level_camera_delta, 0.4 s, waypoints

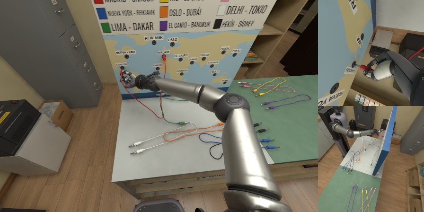R -180 358 526, -70 -34 63, -50 86 -8, 3, tips 13 28 104, 13 51 105, 5 37 54, -8 36 48. Base. Head -6 49. Camera 589, 0 75 66, 100 0 0

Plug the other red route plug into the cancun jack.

R500500505501501500497t501511497i501490496m500500500r500499500 B500501500
